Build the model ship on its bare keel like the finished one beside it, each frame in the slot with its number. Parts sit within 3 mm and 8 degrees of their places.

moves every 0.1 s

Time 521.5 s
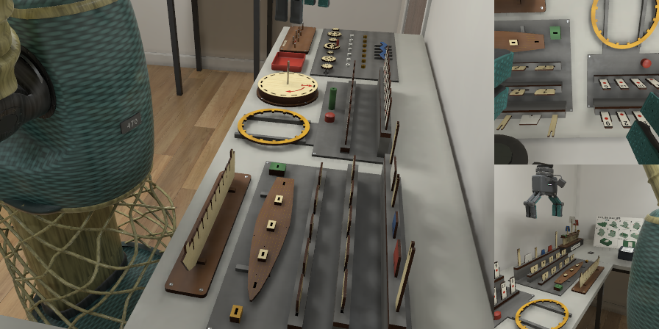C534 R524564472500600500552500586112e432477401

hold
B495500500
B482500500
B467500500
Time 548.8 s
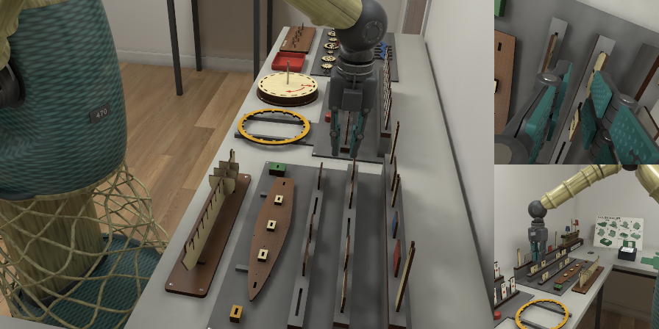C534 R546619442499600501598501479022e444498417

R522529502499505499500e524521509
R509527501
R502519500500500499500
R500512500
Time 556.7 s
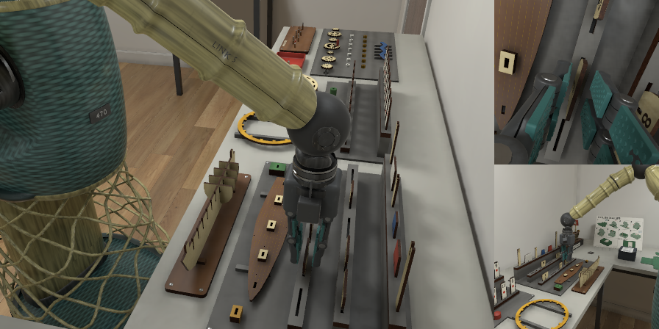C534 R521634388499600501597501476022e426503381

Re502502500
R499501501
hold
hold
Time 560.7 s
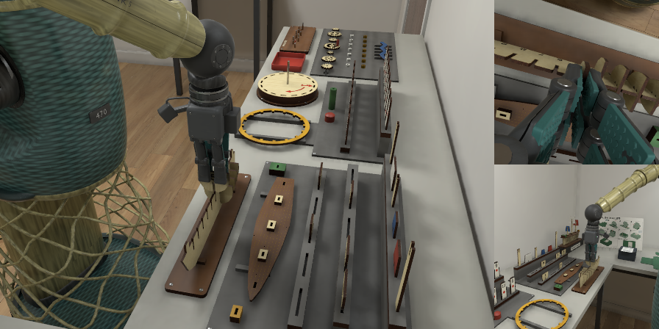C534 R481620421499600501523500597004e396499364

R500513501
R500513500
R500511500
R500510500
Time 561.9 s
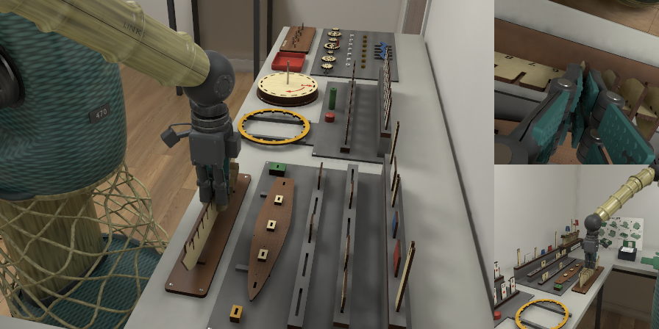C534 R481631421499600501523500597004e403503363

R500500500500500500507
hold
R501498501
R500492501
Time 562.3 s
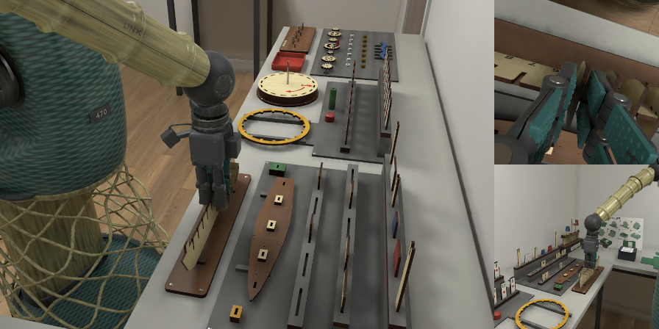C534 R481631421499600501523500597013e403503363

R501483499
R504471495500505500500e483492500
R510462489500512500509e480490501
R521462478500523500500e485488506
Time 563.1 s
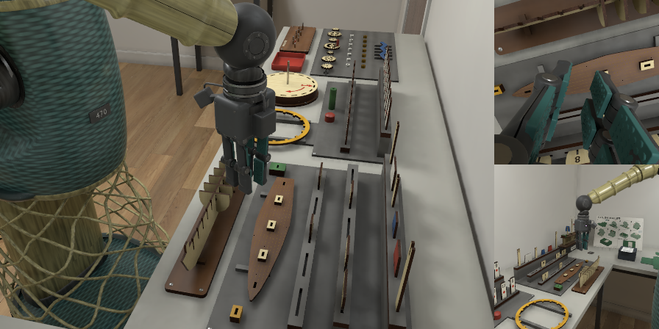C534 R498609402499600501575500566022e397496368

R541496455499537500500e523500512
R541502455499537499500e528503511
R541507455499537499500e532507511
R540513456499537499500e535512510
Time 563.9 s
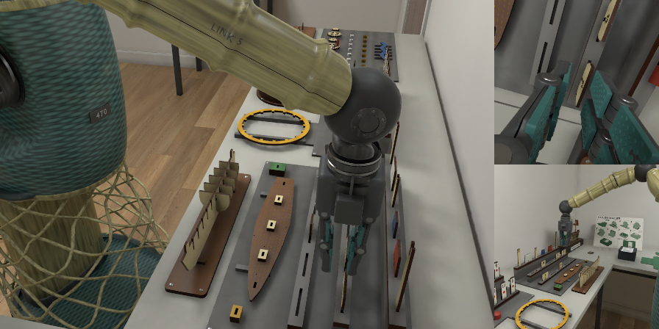C534 R530620366499600501598501478022e423507373

R506532494e513516495
R501523499
R500514500
R500506501
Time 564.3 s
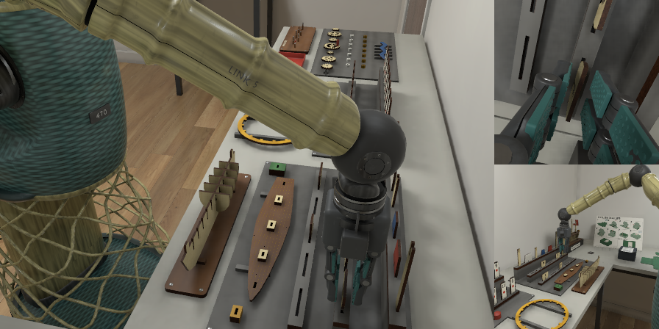C534 R532630364500600500597500478022e428512372

hold
hold
hold
R500500500500501500478
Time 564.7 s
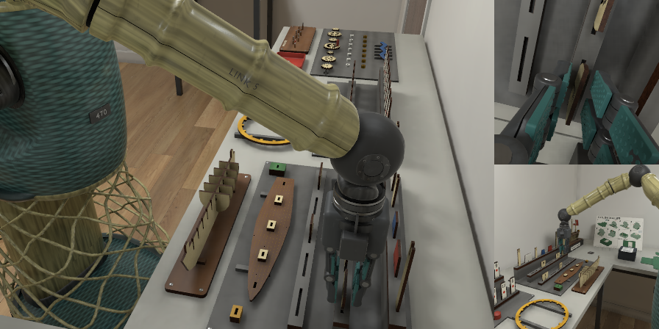C534 R532631365500600500597500478022e428512372

hold
R500500500500500500500
hold
hold
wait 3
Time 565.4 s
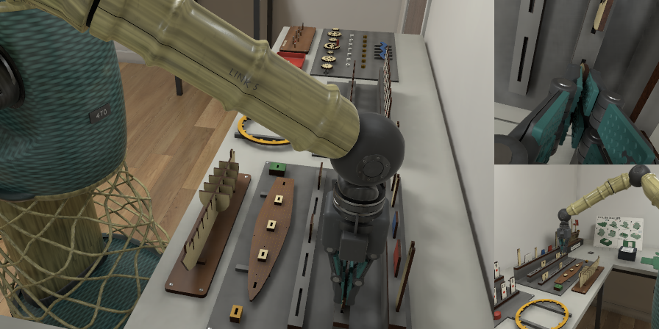C534 R532631365500600500597500477004e428512372

R500494500
R500487500
R500477501
R498469502500498500500e488489501
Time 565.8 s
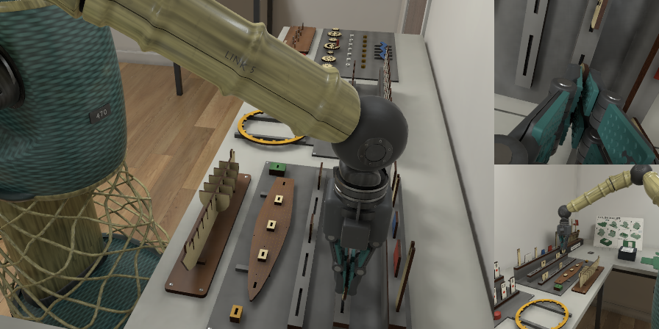C534 R532623365500600500597500478004e426509373

R493464507500491500500e482486498
R486463513500483500500e476484497
R476468523500474500500e469484495
R467476531500467501500e465486491
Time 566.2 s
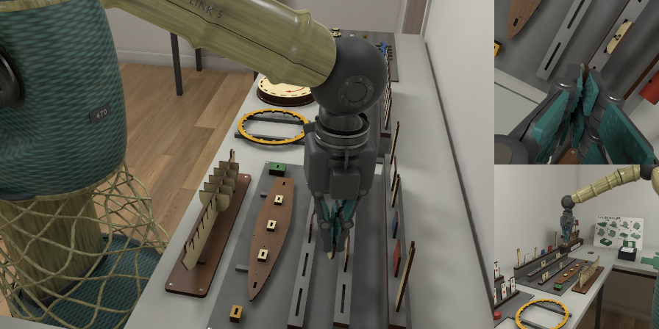C534 R524609372501600500600499508004e415503372

R463485536500463501500e465489489
R462492537501463501500e467493487
R461498538501463501500e470497486
R460502538500463501500e472500485
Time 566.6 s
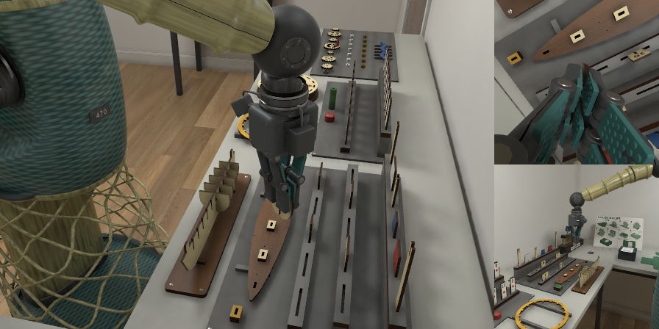C534 R507606388501600500580499560004e401498367

R460505538500463501500e476504485
R461507538501463501500e479505485
R462511537501465501500e483507486
R463514536501468501500e487508488
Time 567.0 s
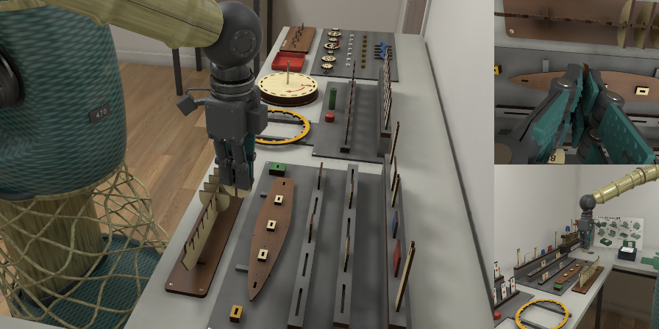C534 R490609404500600500537500593004e391500361

R468515531501478501500e492505493
R474516525501490501500e497501498
R483517518e503500500
R490516511e505501500
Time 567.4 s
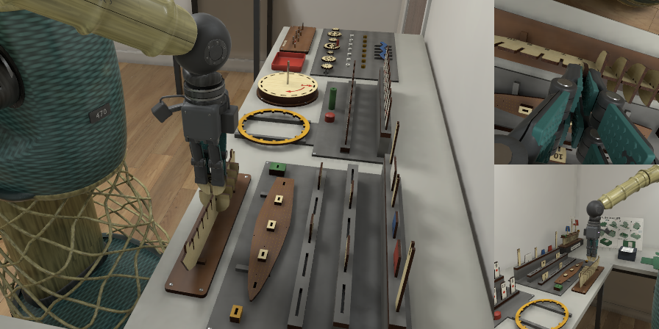C534 R480616414500600501523499597003e389501360

R496513505e505502500
R499509501500500500500e504503499
R500505500
hold
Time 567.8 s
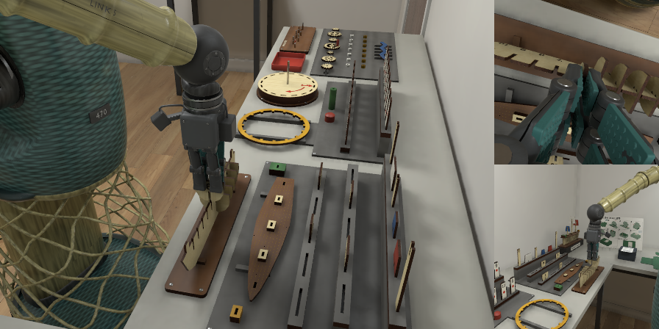C534 R480620414499600501523499597003e391502359

hold
hold
hold
R500504501
R500509501500499500500
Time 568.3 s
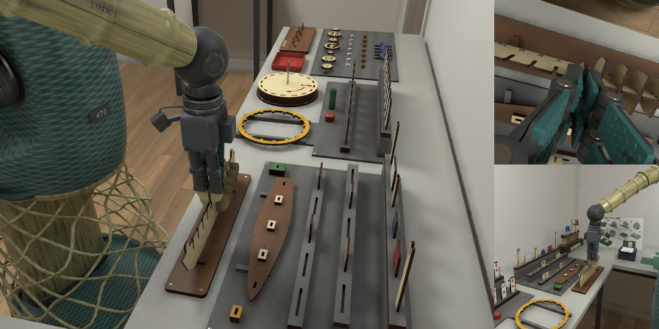C534 R480621415500600501523499597003e391502359

R500513501
R500514500
R500512500
R500510500
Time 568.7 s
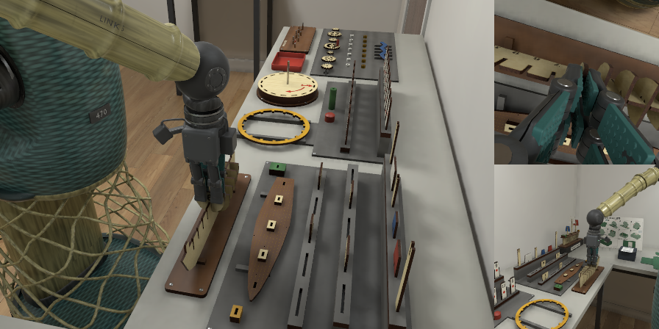C534 R480626415499600501522499597003e394503360

R500511500
R501512500e509505499
R501511500e508505499
R501508500e506503500
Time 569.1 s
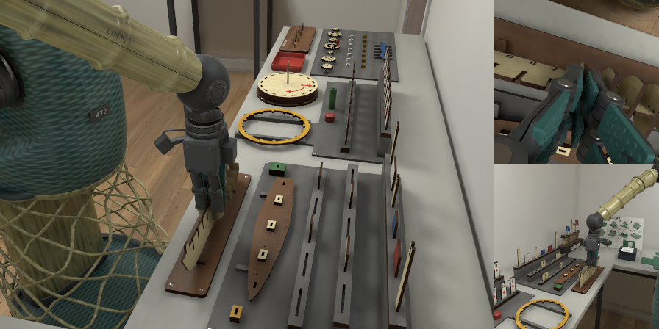C534 R480631415499600501523499597004e398504359

R500505500e503502500
Re502502500
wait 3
R500504500
hold
hold
R500505500
hold
hold
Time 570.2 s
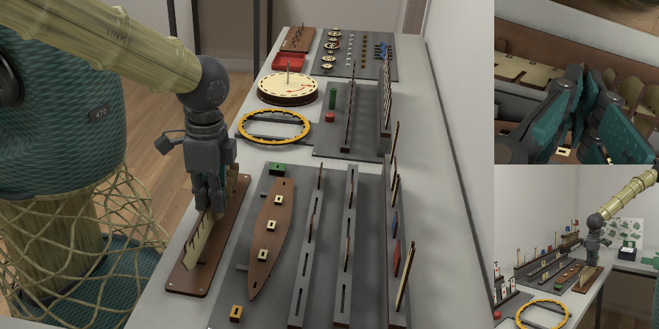C534 R479631415500600501522499597003e398504359

R500505500500500500510
R500505500500500500507
hold
R500499500
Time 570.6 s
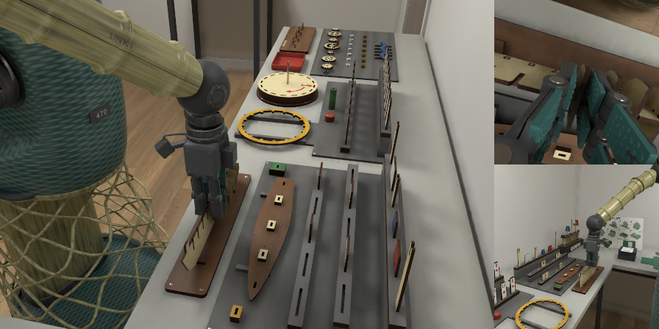C534 R480633415499600501522499597013e398505359

R500491501
R501484501500501500500
R504473502500505500500e489492504
R508465505500510501509e490487509
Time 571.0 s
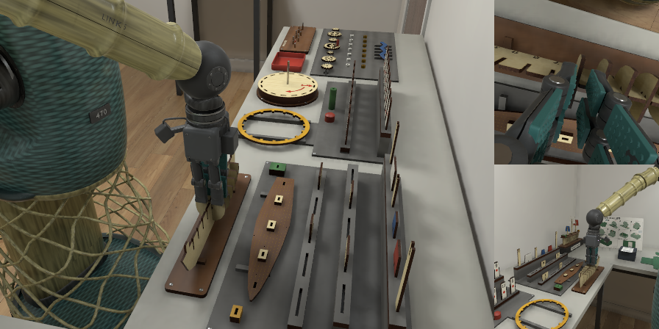C534 R480626415500600501526499597013e395502360

R519466512500521500500e504481522
R531473519499531500500e519477534
R540483524499536500500e532478542
R544492525500537500500e538482546
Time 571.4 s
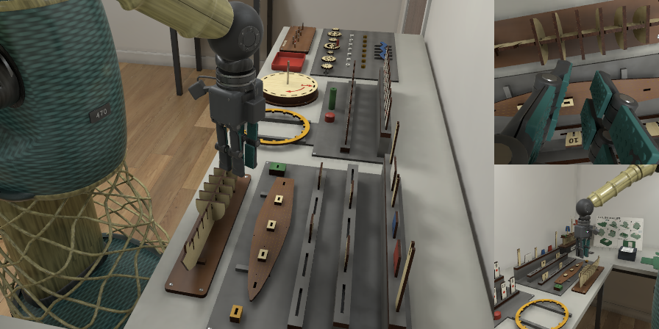C534 R495613424499600500568500573022e402493374

R544499525501537500500e541487548
R544504526500538500500e541491549
R544509526500538499500e542496549
R544512526500537499500e541500549
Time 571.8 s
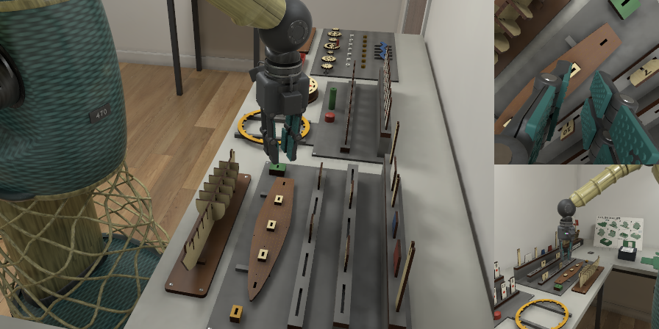C534 R514615435499600500597501524022e420489395

R542517524500537499500e541504549
R541521523500535499500e540509547
R536526520500525499500e538514537
R529530517500514499500e534518526
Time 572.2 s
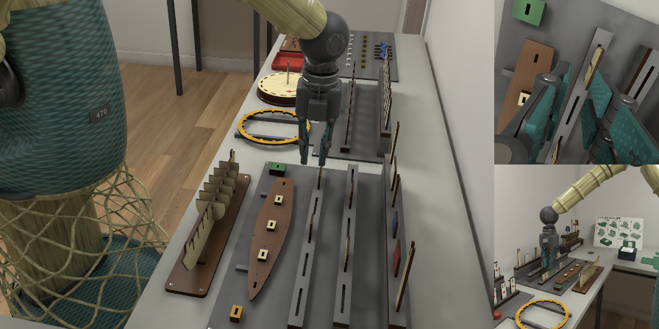C534 R531625444499600500598501481022e438493415

R517530509500506499500e526518514
R508527504e517514506
R502519501500500499500e510509502
R500512500
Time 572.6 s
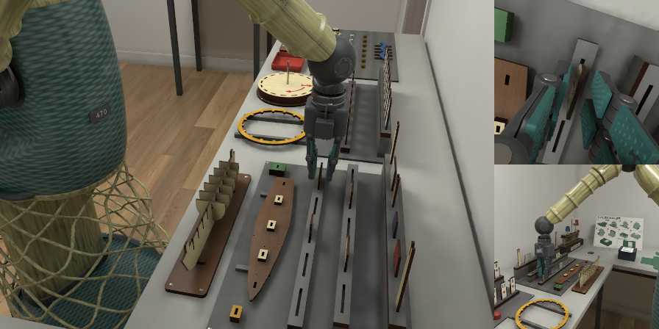C534 R534635446499600500597501477022e447499419

R499506499
hold
hold
hold
R500500500500500500478
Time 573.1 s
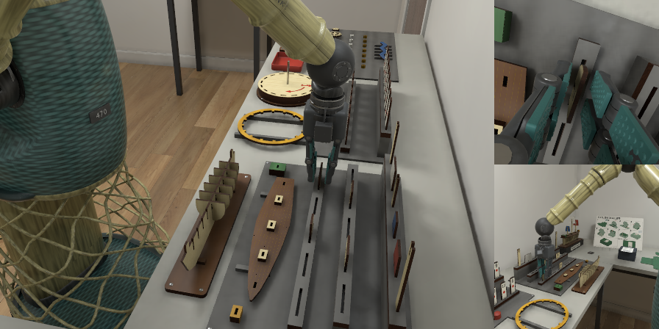C534 R534636446500600500597500477022e447500419

hold
hold
hold
hold
hold
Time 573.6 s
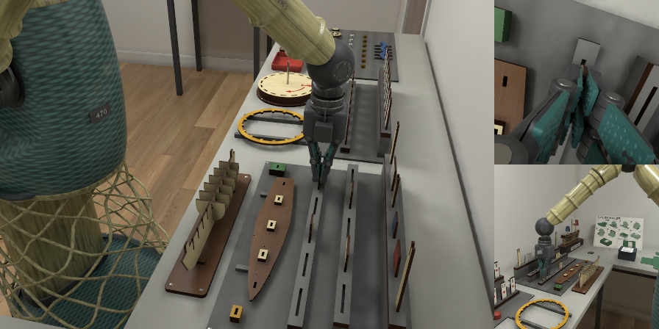C534 R534636446500600500597500477004e447500419

R500494500
R500487501
R500478501
R499470499500498500500e486489495
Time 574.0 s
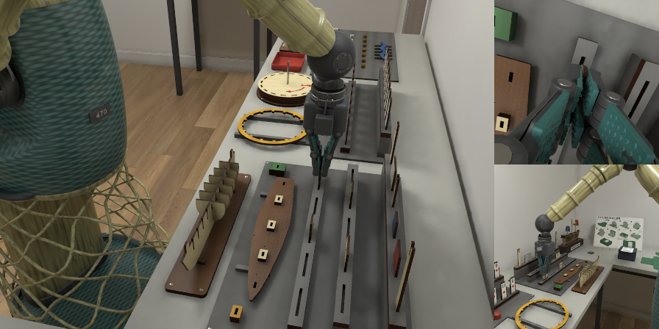C534 R534631446500600500597500477004e444497419

R493463495500490500500e479487484
R485461490500482500500e472485475
R474466483500473501500e467488464
R466473478500466501500e464492455
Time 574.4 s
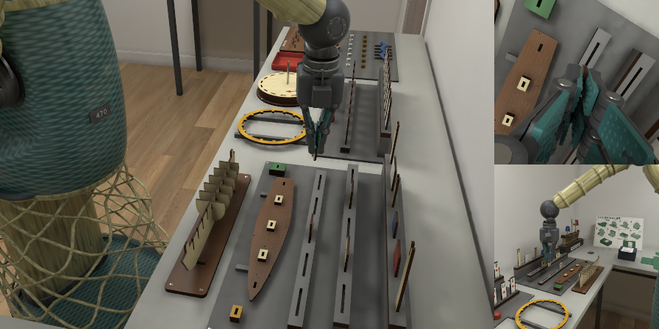C534 R530617443500600500600500497004e432491409

R462482474500464501500e462496450
R460488472500464501500e462501450
R458493472500464501500e461505450
R457496472500464501500e461509450
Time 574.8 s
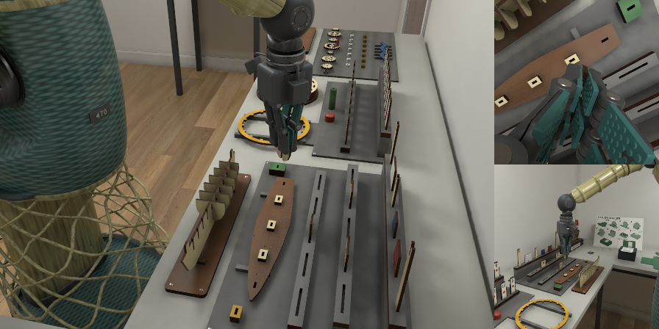C534 R511609430500600500584500555004e415491387

R458500471500463501500e461513451
R458503471500463501500e461517452
R458506472500465501500e461520455
R460509474500468501500e462520460
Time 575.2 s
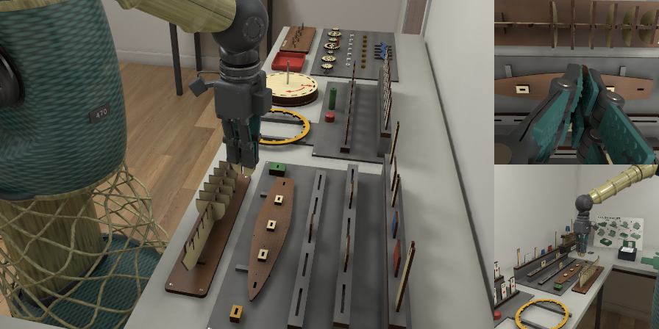C534 R495609419500600501549499587004e397498366

R464512477500478501500e468517469
R471514480500489501500e474512478
R480515487e485508487
R489515493e495506494
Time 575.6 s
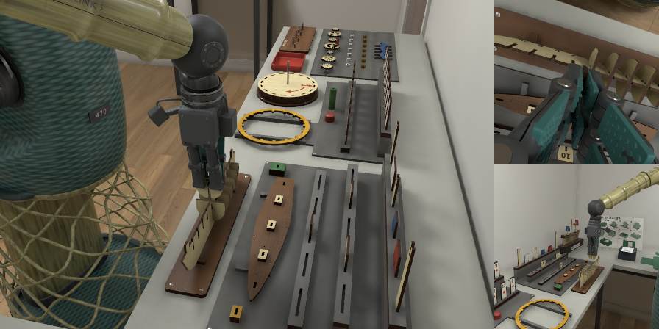C534 R479615409500600502523499597004e386504355

R495513497e501504498
R499509500e503502499
Re503501500
hold
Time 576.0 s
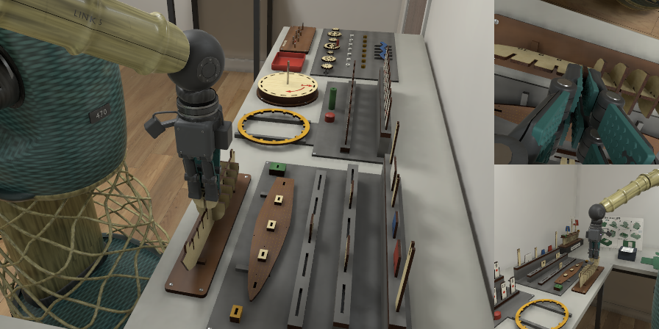C534 R478619408499600501523499597004e386505355

R500500500
hold
R500501500
R500505501
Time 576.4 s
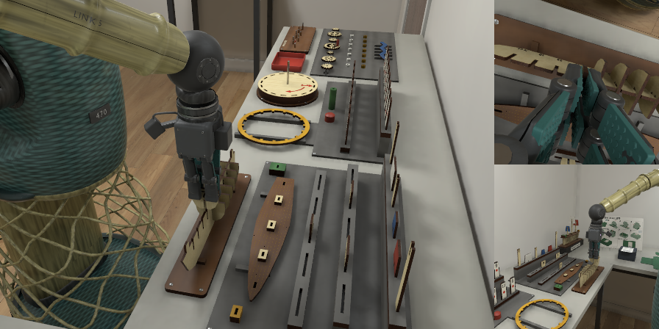C534 R478620408499600501523499597004e386505355

R500509501499500500500
R500512500
R500513500
R500512500
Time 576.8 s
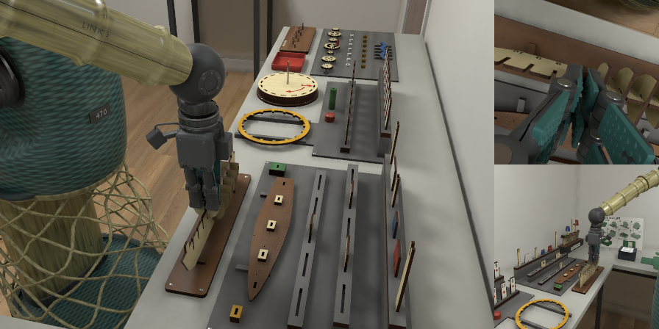C534 R478624408499600500523500597004e389505355

R500511501e506505497
R500511501
R500513500
R500512500
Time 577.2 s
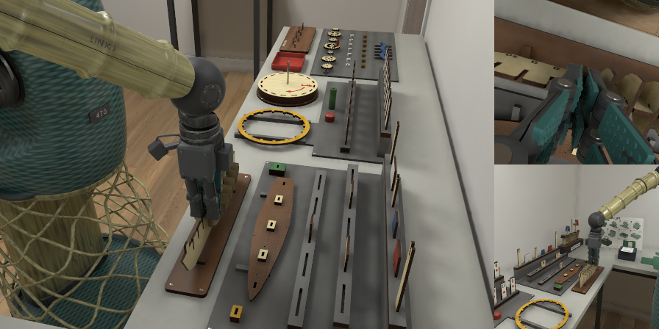C534 R478630408499600500523500597004e392507355

R500508500
R500504500
hold
hold
R500501500500500500510
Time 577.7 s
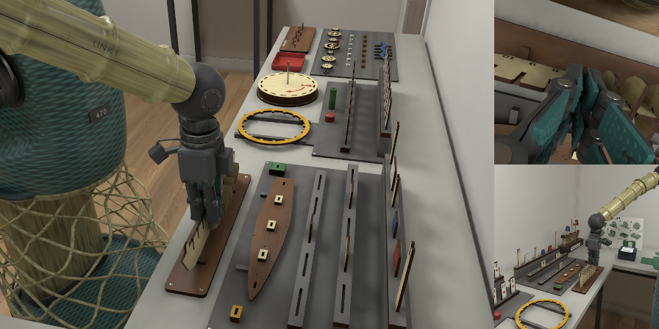C534 R478631408499600500523500597004e393507355

R500500500500500500507
hold
R501498501
R501493501
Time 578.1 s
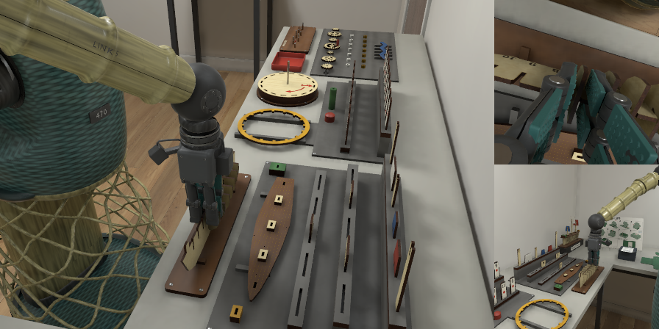C534 R478631408499600500523500597013e393507355

R501485500500501500500
R503473498500505500500e487493502
R509465496500511500509e487490505
R521466492500522500500e497485513
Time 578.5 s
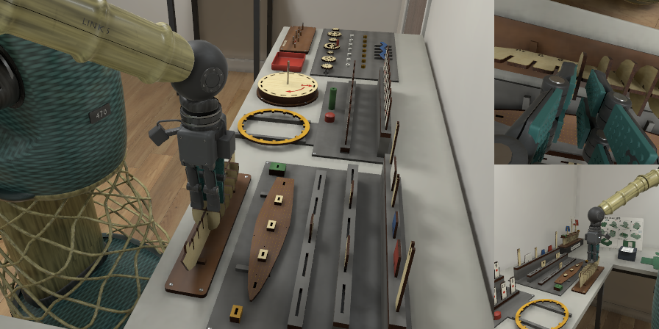C534 R480621407500600500531500595013e388504356

R533471488500532500500e510483520
R541479484500537500500e520486522
R545487482500537500500e527490522
R546494480500537500500e532493523
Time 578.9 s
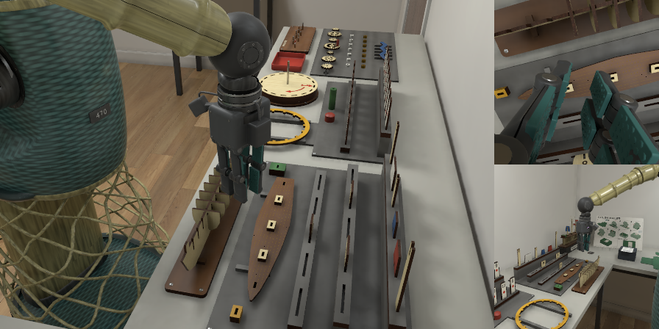C534 R497611401499600501574500567022e396498365

R547499481499537500500e535496523
R547504481499537499500e538499522
R546508481499536499500e539502522
R546512481500536499500e540507522
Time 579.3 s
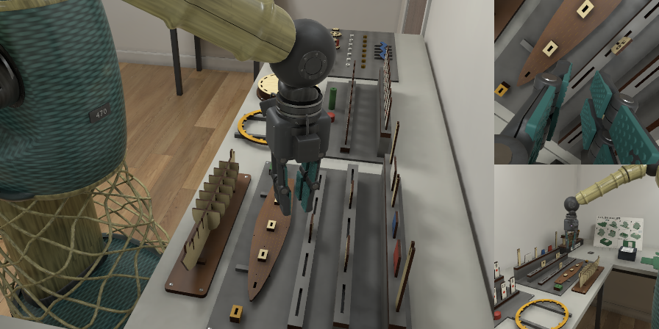C534 R517612392499600500599501517022e412498374

R544516482500535499500e541512520
R539522484499525499500e538517513
R532527487499514499500e533520506
R519529492e524518501
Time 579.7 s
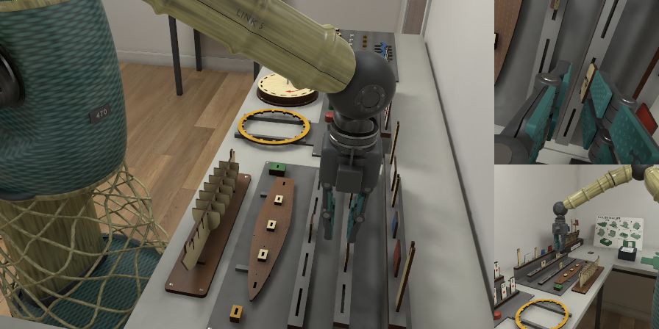C534 R534621385499600501598501478022e429505380

R508527496e515514499
R502519499e508509499
R500512500e504505499
R500505500e502501499
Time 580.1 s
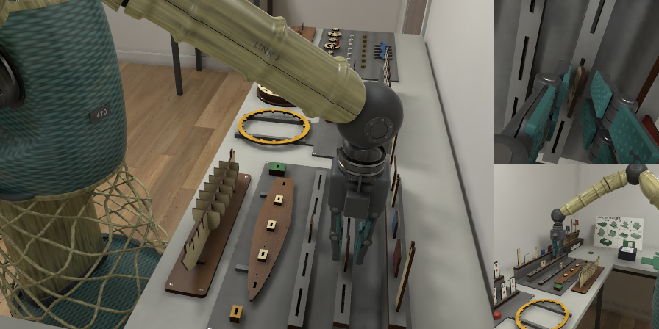C534 R537630384500600500597500478022e433510380

R499502500500500500500e501500500
hold
hold
R500499501500500500478
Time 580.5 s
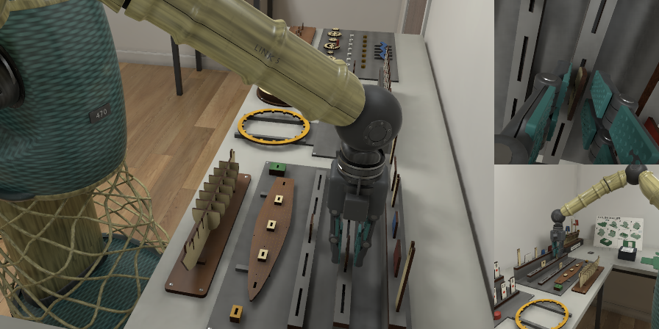C534 R536631384500600500597500477022e434510380

hold
hold
hold
hold
hold
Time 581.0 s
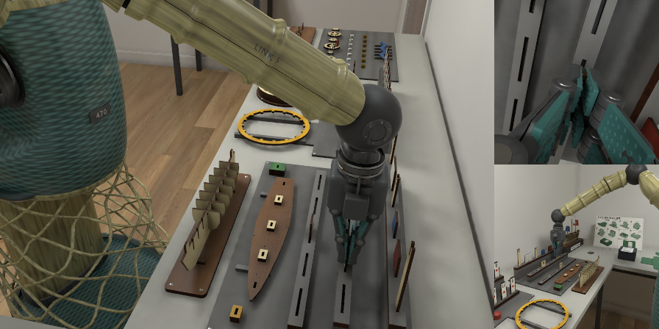C534 R536630384500600500597500477004e434509380

R500493500
R500485500
R500473500e491491501
R498465501500498500500e486488500
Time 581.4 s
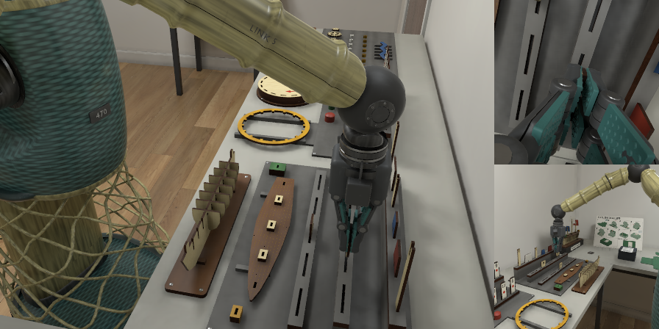C534 R536622384500600500598500478004e431507380

R488461503500486500500e477485495
R476462507500473500500e467485487
R464470511500466500500e460487480
R456481513500462501500e457491477
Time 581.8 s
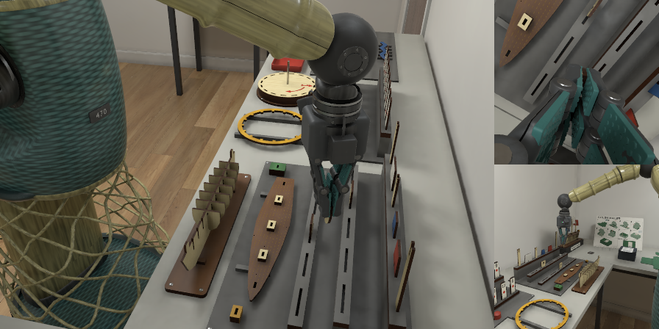C534 R524607387501600500598499519004e417500376

R452490515500460501500e457496475
R451496516500460501500e458501473
R450501515500461501500e460505473
R450505515501461501500e462509473
